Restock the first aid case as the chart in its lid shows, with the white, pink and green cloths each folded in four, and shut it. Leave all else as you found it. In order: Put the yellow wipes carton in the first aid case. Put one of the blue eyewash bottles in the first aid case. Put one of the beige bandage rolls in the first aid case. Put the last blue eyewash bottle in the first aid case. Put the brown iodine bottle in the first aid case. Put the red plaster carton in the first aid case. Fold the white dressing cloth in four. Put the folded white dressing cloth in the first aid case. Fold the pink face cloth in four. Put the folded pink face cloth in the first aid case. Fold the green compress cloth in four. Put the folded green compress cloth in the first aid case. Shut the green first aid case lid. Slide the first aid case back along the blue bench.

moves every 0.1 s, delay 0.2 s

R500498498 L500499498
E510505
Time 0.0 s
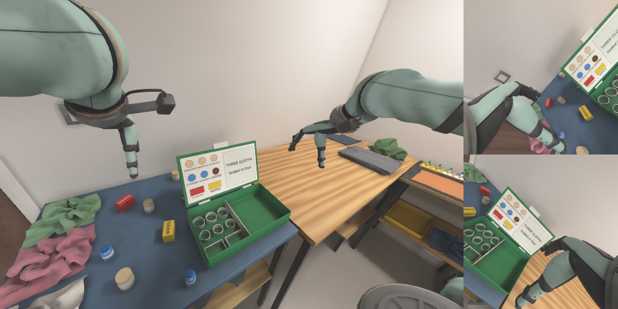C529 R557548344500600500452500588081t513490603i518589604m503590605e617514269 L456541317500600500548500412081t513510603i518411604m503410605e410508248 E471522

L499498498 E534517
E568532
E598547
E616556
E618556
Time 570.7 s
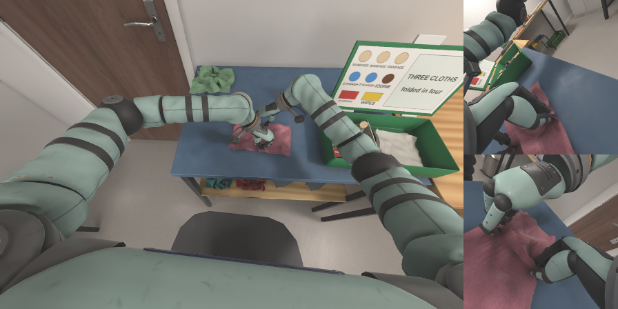C563 R533624349500600500401500513000t513531605i518543605m503543606e589587285 L529623325499600500401499512000t512469604i518460605m505458604e437568313 E506554

R499483499 L500483498
R500486499 L500486499
R500488499 L500489499500499499500
R500491499 L499492499
R499494499 L499495499
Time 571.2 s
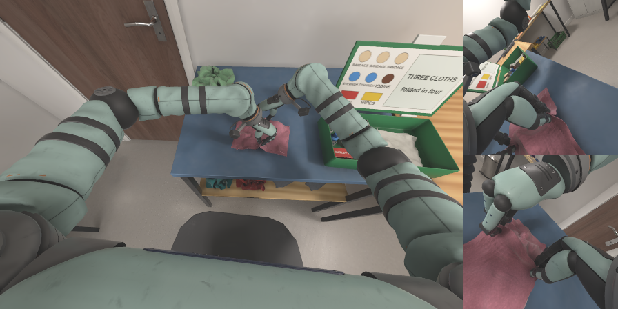C563 R533615350500600500401500513000t513531605i518543605m503543606e591584287 L530615325500600500401500511000t512469604i518460605m505458604e436563315 E506554

L500497499
hold
hold
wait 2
R500494498 L499494499
R500489498 L499489499
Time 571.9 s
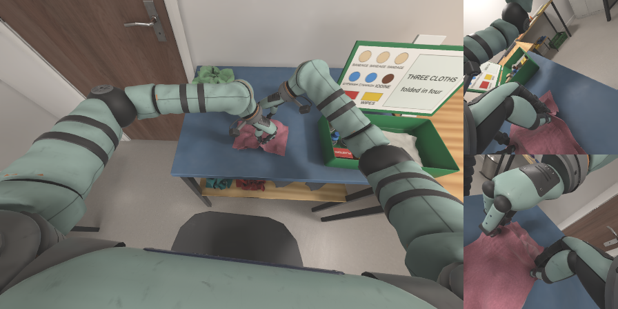C563 R533614350500600500401500513000t513531605i518543605m503543606e591583287 L529614325500600500401500511000t512469604i518460605m505458604e436562315 E506554

R500484499 L500484499
R500479499501499501500 L500480499
R500476498 L500477498
R500476498 L500475499499501500500
R500474498 L500474499
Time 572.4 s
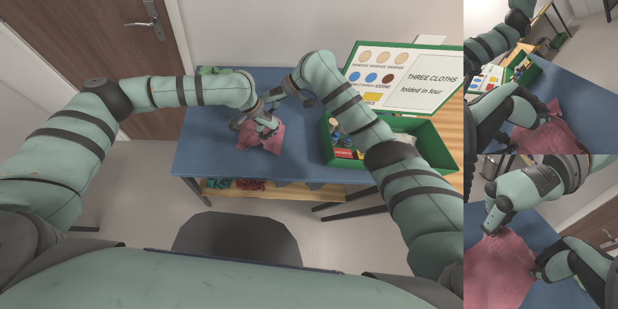C563 R533606349499600500401499512000t513531605i518543605m503543606e593580288 L530606325500600500401500511000t512469604i518460605m505458604e435558316 E506554

R501474498 L501474499
R502473498500501500500 L503474498
R504473498 L504473498500501500500
R506475498 L505474498
R506477498 L506477498500501500500
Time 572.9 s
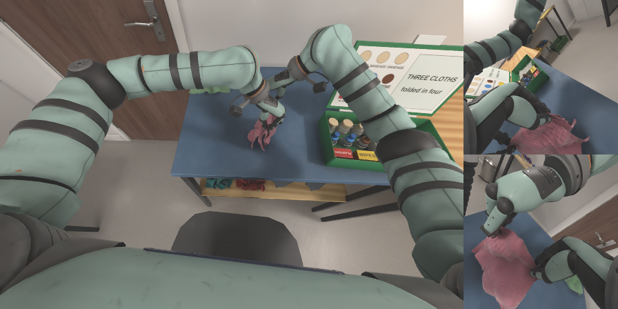C563 R534592349500600501401499513000t513531605i518543605m503543606e596572291 L531593325500600499401500512000t512469604i518460605m505458604e436550317 E506554

R506480498 L506481498
R507483498 L508483498
R510484497 L510485497
R512485497 L512485497
R515486497 L515486497
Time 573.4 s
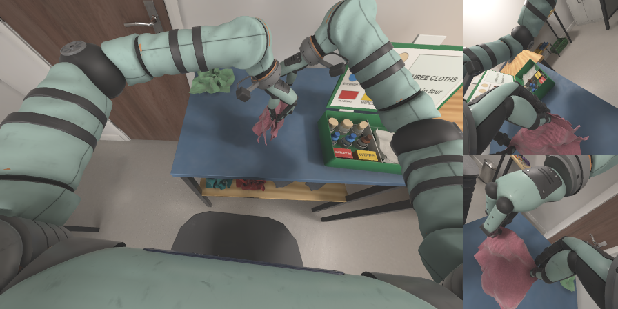C563 R538582348499600501401499513000t513531605i518543605m503543606e599565292 L535582324500600499401500513000t512469604i518460605m505458604e440543318 E506554

R517486497 L517486496501501500500
R519487497500501500500 L519487497
R521488496e508496495 L521488497
R523489496 L523489496
R525490496 L524490496
